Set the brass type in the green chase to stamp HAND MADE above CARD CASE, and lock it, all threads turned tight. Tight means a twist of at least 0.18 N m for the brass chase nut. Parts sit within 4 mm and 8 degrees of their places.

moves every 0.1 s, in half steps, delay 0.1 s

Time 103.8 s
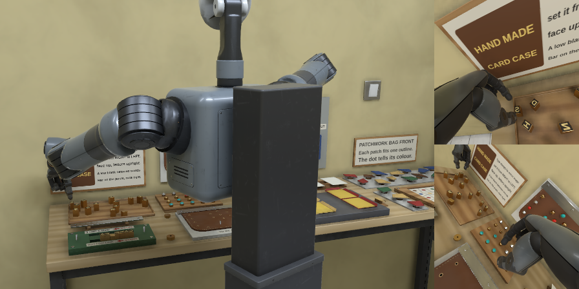C512 R483608640500600500436500577012t516526623i525566625m506544575r487540567e581519626 L366632642520598508561494421013t517474623i525433625m506456575r487460567e407571536

L504508501
L508518503
L508528505
L507530504
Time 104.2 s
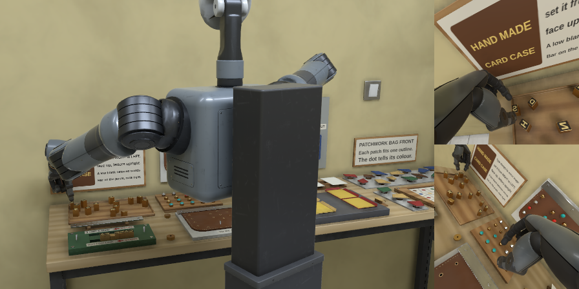C512 R483608640500600500436500577012t516526623i525566625m506544575r487540567e581519626 L367635642520598508561494421013t517474623i525433625m506456575r487460567e408572537

L503528502
L501520498t500496500i500505500
L501512498t500495500i499506500
Li499506499
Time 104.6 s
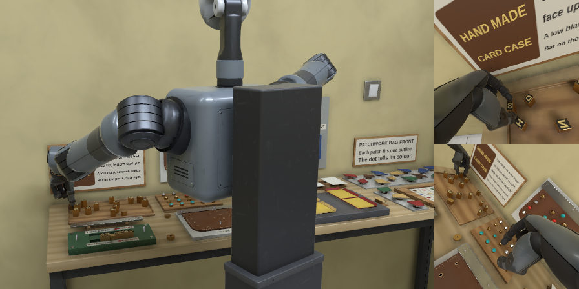C512 R483608640500600500436500577012t516526623i525566625m506544575r487540567e581519626 L368640642520598508561494421008t517471623i525437625m506456575r487460567e410573539

L500502500t500496500i499506499
Lt500500499i500502500
Lt501496499i500505499m500500499r500500499
Lt501492498i499509497m500500497r500500497
Lt501490497i499510496
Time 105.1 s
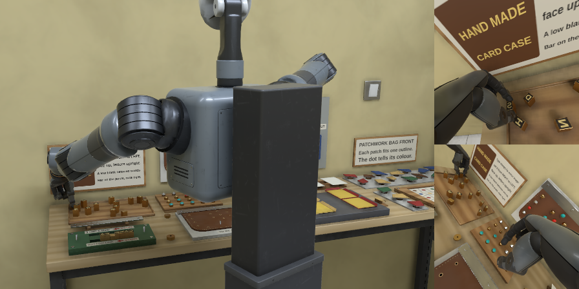C512 R483608640500600500436500577012t516526623i525566625m506544575r487540567e581519626 L368640642520598508561494421006t517470623i525440625m506456575r487460567e410573539

L500496500m500500497r500500497
L500486500t502490498i499510497m500500497r500500497
L499470497m500500497r500500497e481490485
L505450489m500500497r500500497
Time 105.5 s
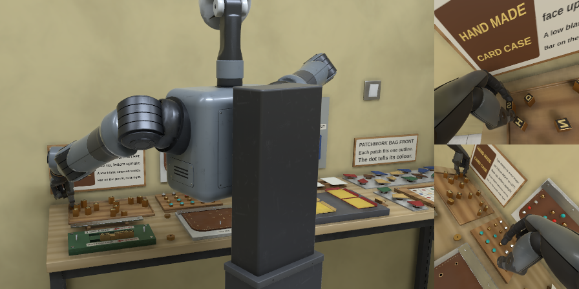C512 R483608640500600500436500577012t516526623i525566625m506544575r487540567e581519626 L368638642520598508561494421004t516469623i525441625m506456571r487460562e409572538

L516440472
L530452443503500499500m500500497r500500497
L542470417504500501500
L550486401504500501500i499510496m500500497r500499498
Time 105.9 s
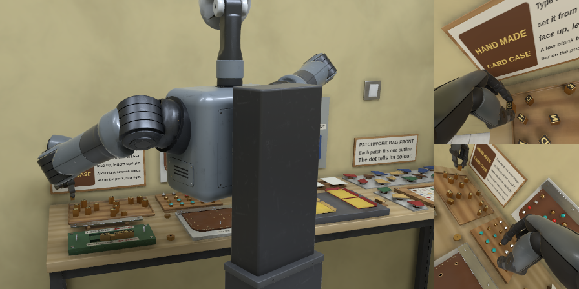C512 R483608640500600500436500577012t516526623i525566625m506544575r487540567e581519626 L372628634520598509561495421004t516469623i525441625m506456567r487460559e400575519

L554496399504500501500e480518377
L555500397504500501500e488510380
L555502397504502501500t503490497m500499498r500499499
L554504399506502499500
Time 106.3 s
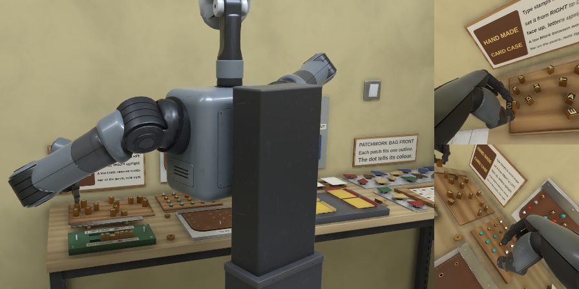C512 R483608640500600500436500577012t516526623i525566625m506544575r487540567e581519626 L383626613518597513562500421004t516469623i525441625m506456565r487459558e397579493

L554504399507500500500
L554502399506500502500
L554502399504502501500
L552504398504500501500e527468396
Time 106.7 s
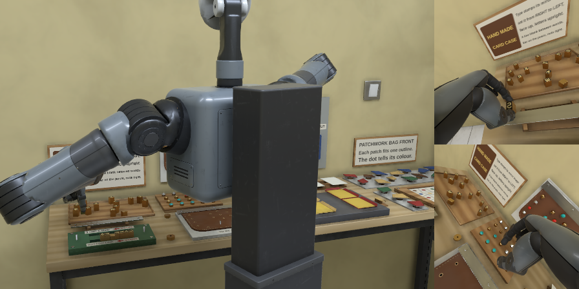C512 R483608640500600500436500577012t516526623i525566625m506544575r487540567e581519626 L395626591516597518561505421005t516469623i525441625m506455563r487458557e401577469

L552506402504500501500e532462399
L549510410504502501500e537462410
L541514422e539470425
L530520443503500499500e532480447
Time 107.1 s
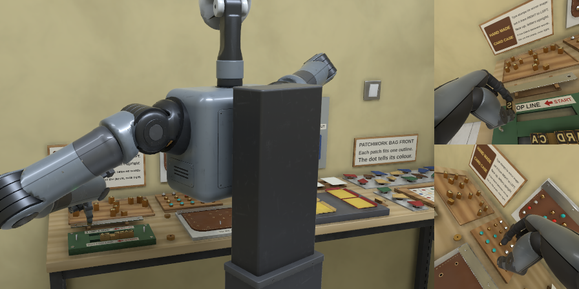C512 R483608640500600500436500577012t516526623i525566625m506544575r487540567e581519626 L406627571516596522561508421005t516469623i525441625m506455563r487458557e409569450

L520522465e522492469
L508522484e513504487
L503518495
hold
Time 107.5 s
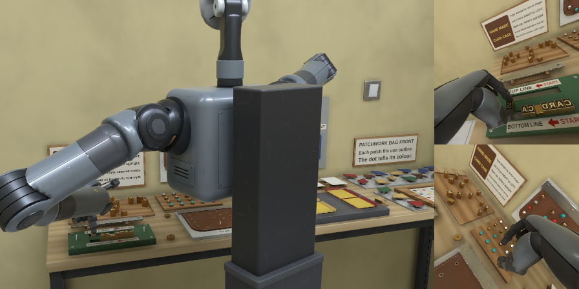C512 R483608640500600500436500577012t516526623i525566625m506544575r487540567e581519626 L409631565516596523561509421005t516469623i525441625m506455563r487458557e413570446

L500502500
hold
hold
L506506502500498500500
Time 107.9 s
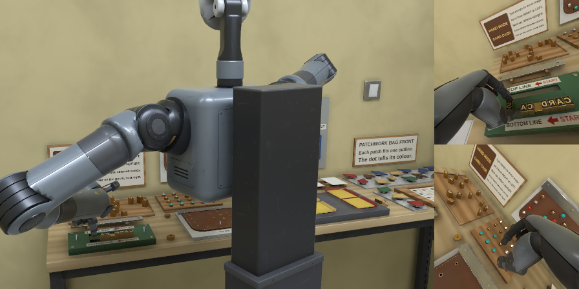C512 R483608640500600500436500577012t516526623i525566625m506544575r487540567e581519626 L409632565516596523561509421005t516469623i525441625m506455563r487458557e413570446

L509512504500496500500
L509510504
L506506502
L504506501
